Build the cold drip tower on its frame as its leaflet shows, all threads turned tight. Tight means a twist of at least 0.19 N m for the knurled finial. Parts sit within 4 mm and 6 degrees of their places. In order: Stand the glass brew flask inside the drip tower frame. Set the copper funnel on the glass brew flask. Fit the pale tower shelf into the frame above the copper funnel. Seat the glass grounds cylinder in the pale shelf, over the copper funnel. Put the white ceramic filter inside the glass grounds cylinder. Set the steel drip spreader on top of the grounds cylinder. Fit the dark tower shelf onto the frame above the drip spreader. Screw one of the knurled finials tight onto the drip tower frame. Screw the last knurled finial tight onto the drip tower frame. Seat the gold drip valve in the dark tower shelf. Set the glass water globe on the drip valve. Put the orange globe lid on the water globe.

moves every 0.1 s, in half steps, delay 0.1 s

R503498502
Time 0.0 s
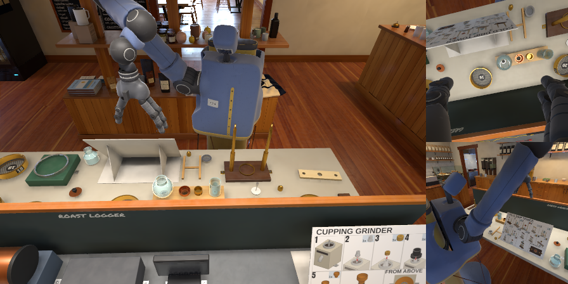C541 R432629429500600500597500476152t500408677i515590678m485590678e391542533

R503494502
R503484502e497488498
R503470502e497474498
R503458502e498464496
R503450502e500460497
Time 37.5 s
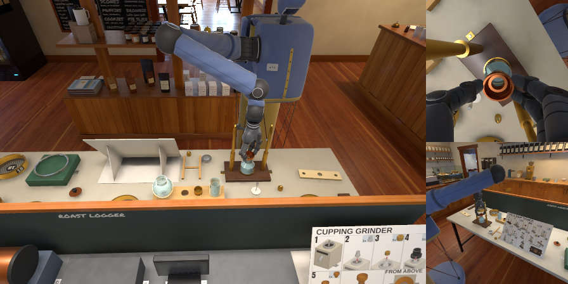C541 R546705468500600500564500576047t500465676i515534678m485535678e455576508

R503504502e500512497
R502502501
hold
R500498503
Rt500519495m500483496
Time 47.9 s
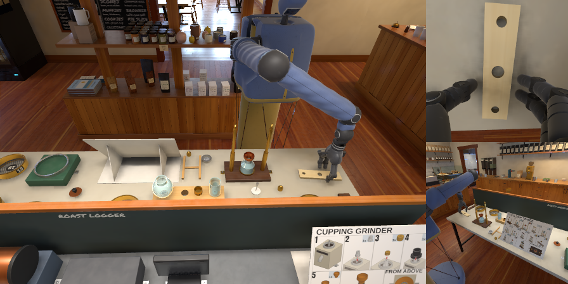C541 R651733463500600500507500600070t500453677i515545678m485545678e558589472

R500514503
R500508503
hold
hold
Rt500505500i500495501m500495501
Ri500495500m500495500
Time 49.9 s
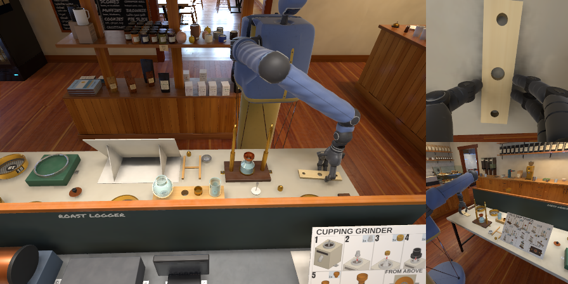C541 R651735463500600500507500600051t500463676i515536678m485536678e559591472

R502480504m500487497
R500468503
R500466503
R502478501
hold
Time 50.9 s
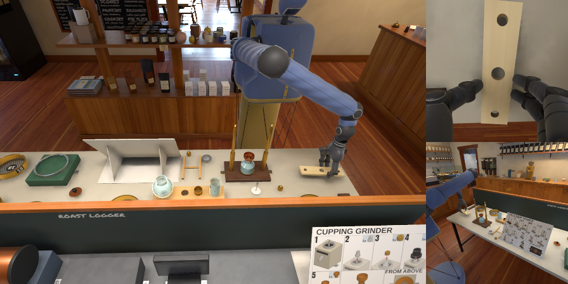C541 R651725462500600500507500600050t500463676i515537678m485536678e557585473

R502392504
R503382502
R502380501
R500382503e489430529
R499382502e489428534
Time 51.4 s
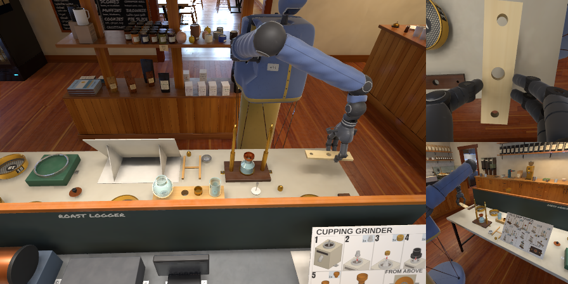C541 R651694463501600500507500600050t500463676i515537678m485536678e551567479

R490384503e480434532
R478384504e470438533
R458392505502498501500e454440534
R442402506e442446535
R427414507502498501500e427454534
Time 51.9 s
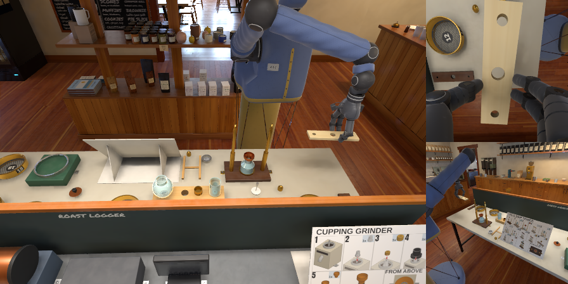C541 R643663463501600500506500600050t500463676i515537678m485536678e542547489

R411428509500496503500e417462535
R399444508e408470533
R394458509502498501500e404480533
R389468508502496501500e400486535
R387474509500496503500e402492536
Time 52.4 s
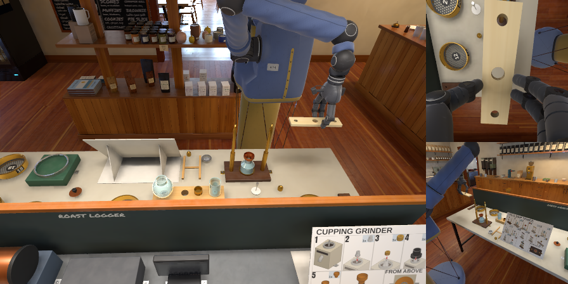C541 R616647465501600500503500600050t500463676i515537678m485536678e517536499

R388476510500496503500e402496539
R389478508e404498543
R388476507500496503500e404500547
R388476510e407502550
R388476510500496503500e411504555
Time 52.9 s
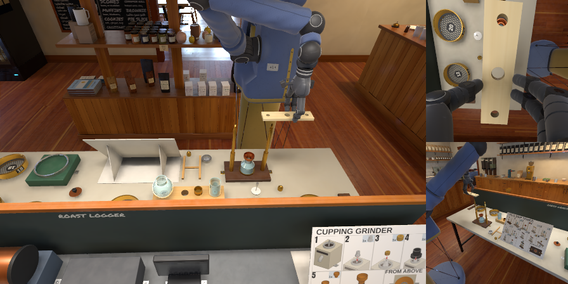C541 R584641466501600500499500600050t500463676i515537678m485536678e488535512

R388478510e415504558
R392498508500498503500e428494564
R402524507500496503500e436502553
R435558506e451528514
R469580503e471540485
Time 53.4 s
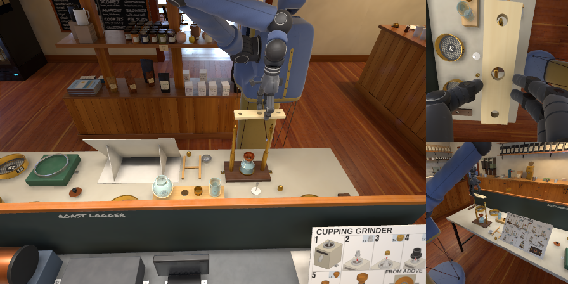C541 R555642468501600500496500600050t500463676i515537678m485536678e466535528

R493570500e486534478
R502544501e491524484
R504518505e493514493
R501504506e492508497
R500498503e494506498
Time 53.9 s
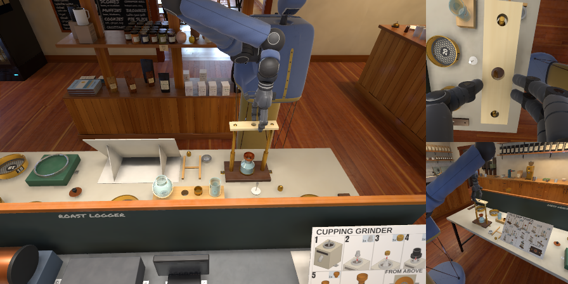C541 R552656468500600501496499600050t500463676i515537678m485536678e462542524

Re496504499
hold
hold
hold
hold
R505496503
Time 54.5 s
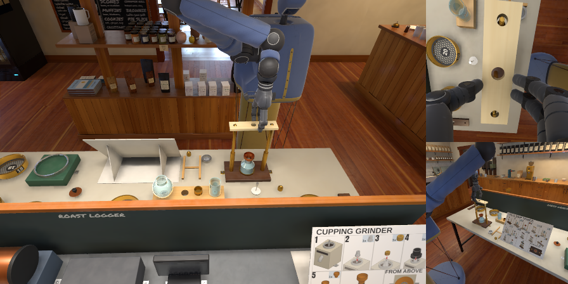C541 R552657468500600500496500600050t500463676i515537678m485536678e462542524

R505496503
hold
hold
R500498503
R502502501498500499500
R503504500
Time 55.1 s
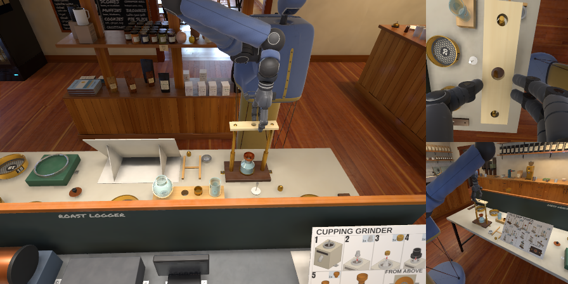C541 R552657468500600500496500600050t500463676i515537678m485536678e463542524

R502506501
R503506502
R503506502t500515496i500487497
R502504504
R502502504
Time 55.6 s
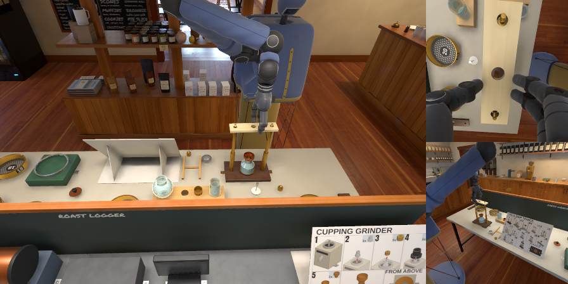C541 R552659468500600500496500600050t500463676i515536678m485536678e462544523

hold
R503498502
hold
hold
R500510503
R500526503
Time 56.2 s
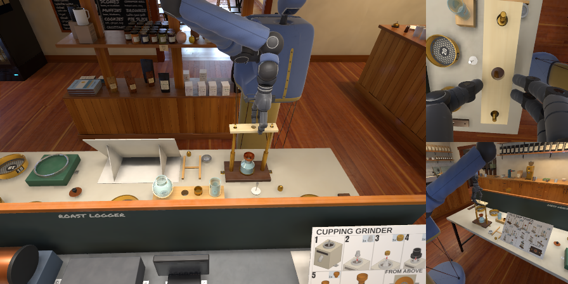C541 R552660468500600500496500600050t500463676i515536678m485536678e462544523

R502540501e500520483
R502548501e499522480
R502556504e499530477
R502562504e498536474
R502564501
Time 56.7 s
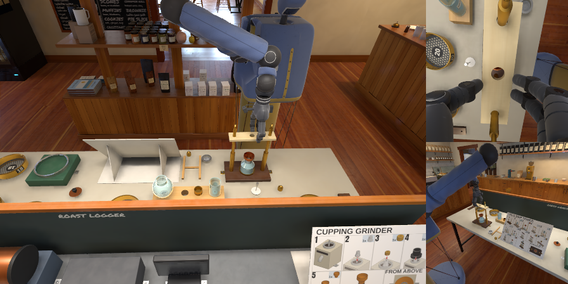C541 R552674468500600500496500600050t500463676i515536678m485536678e462549518

R502562501e490556469
R500560503e483570469
R500556503e489562473
R502548504e497540481
R502536504
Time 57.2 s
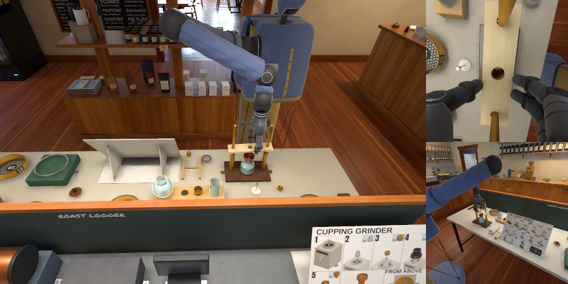C541 R552692468500600500496500600050t500463676i515536678m485536678e461563510

R502524504
R502514501
R502506501
hold
hold
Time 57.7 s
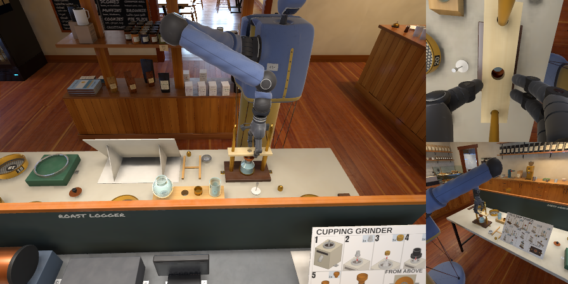C541 R552697468500600500495500600050t500463676i515536678m485536678e461567507

R502498501
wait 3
Rt500509498i500492498m500493498
R503502502t500502500i500499500m500499500
Rt500499500i500501500m500501500
R502496504500502500500t500497500i500502500m500502500
R502472504t500497500i500503500m500503500
R500440503500502500500t500494500i500506500m500506500
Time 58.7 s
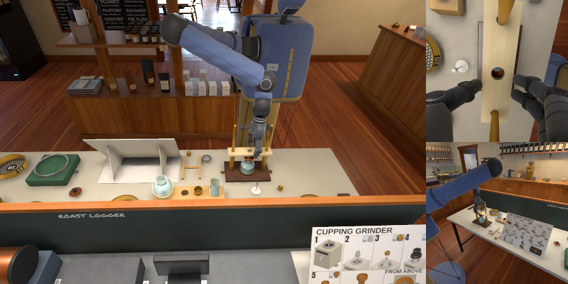C541 R552697468500600500496500600054t500461677i515538678m485537678e461567507

R502408501499508502500t500494500i500506500m500506500e494456530
R500388503499516502500e496446537
R495382497502518501500e494450540
R485384487502518501500e490456542
R469394471500520500500e486464541
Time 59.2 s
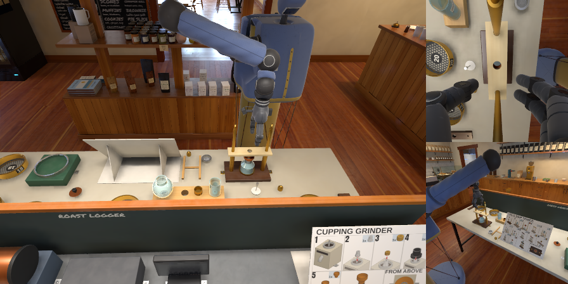C541 R551672468500600500506500600066t500455676i515544678m485543678e459555516

R453406460502520501500e485474536
R435426447502518501500e485486529
R423448436502518501500e493478527
R416470429499520502500e500474522
R414486428498520503500e497492508
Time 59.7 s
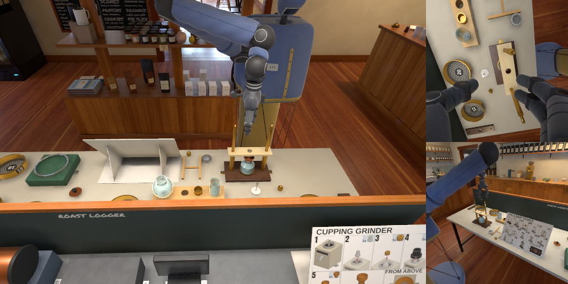C541 R536650455501600501524499597067t500455676i515544678m485544678e456547527

R411504428499518502500e493514495
R411522428499518502500
R421542435498518503500
R436556445498516503500
R449576457498518503500
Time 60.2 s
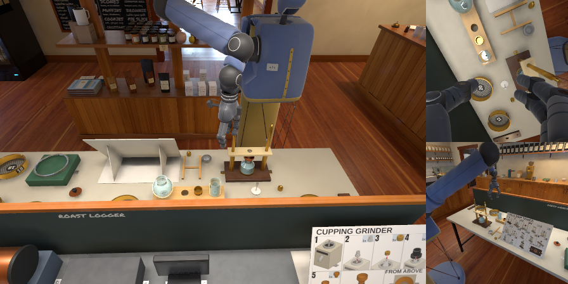C541 R512653435501600501542499591067t500455676i515544678m485544678e454550526

R460596467498518503500
R475610480499518502500
R487616491497518500500
R496614499497518500500
R500606503497518500500e490560476
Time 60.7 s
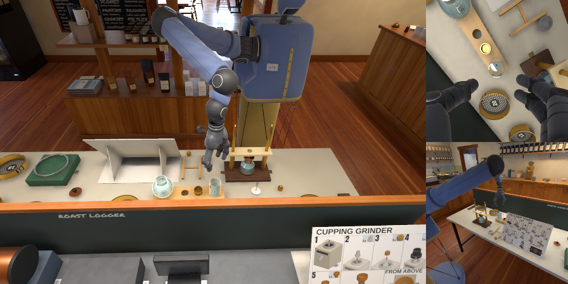C541 R502680426500600501557499582067t500455676i515544678m485544678e450565518

R503586502497512500500e490556479
R503558502e489550485
R500530503498502499500
R502508504
hold
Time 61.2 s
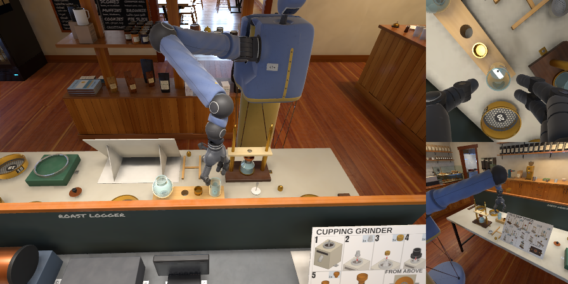C541 R502700426500600500564500577067t500455676i515544678m485544678e448577514

hold
hold
hold
hold
R499498502
hold
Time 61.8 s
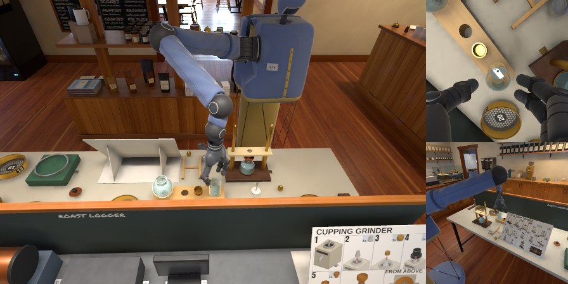C541 R502700426500600500564500577067t500455676i515544678m485544678e448577514

hold
R503522502
R506544502e494552484
R506548502e493554485
R500540503e498536489
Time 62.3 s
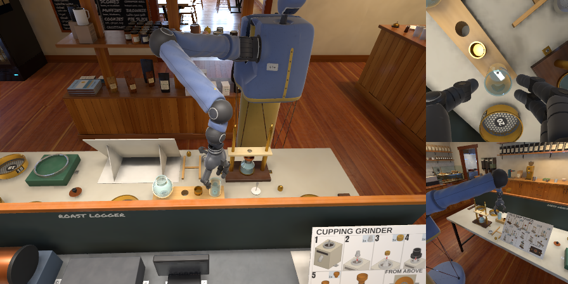C541 R503707426500600500564500577067t500455676i515544678m485544678e447582513

R502518504e500518493
Re501510496
R503496502
hold
Rt500504500i500496500m500496500
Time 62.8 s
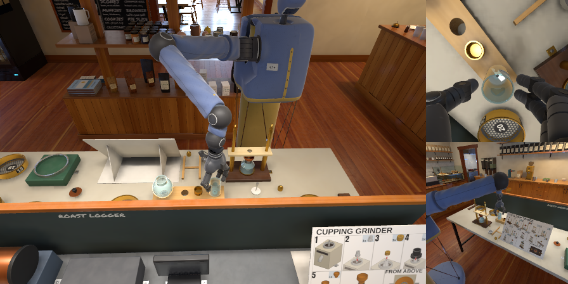C541 R502712426500600500564500577067t500455676i515544678m485544678e446586512

Rt500505500
Rt500505500i500495500m500495500
Rt500505500i500496500m500496500
Rt500505500i500496500m500496500
Rt500505500i500496500m500496500
